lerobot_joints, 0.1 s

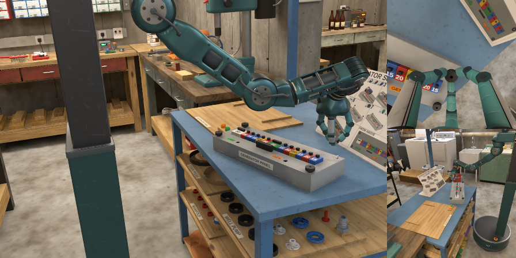R joints 13 43 62 44 -112 73, 607 -31 124, 16 7 -98, 26 -97 -2, 20, tips 0 -19 152, 16 9 152, -16 9 152. Torso joints 708. Base. Camera -113 -959 576, 26 90 -34, 95 -30 -6
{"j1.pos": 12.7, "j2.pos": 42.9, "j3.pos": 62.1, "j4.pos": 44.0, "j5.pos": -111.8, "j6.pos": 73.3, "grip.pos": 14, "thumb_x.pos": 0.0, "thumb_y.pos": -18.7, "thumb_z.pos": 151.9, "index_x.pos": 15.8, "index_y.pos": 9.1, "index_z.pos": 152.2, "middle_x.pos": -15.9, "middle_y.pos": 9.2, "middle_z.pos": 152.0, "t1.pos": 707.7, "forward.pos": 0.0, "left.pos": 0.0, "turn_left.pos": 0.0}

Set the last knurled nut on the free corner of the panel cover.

{"j1.pos": 13.4, "j2.pos": 48.5, "j3.pos": 49.1, "j4.pos": 41.5, "j5.pos": -110.4, "j6.pos": 69.4, "grip.pos": 4, "thumb_x.pos": 0.0, "thumb_y.pos": -4.0, "thumb_z.pos": 144.8, "index_x.pos": -4.6, "index_y.pos": -2.5, "index_z.pos": 139.8, "middle_x.pos": 3.1, "middle_y.pos": -1.8, "middle_z.pos": 140.9, "t1.pos": 707.6, "forward.pos": 0.0, "left.pos": 0.0, "turn_left.pos": 0.0}
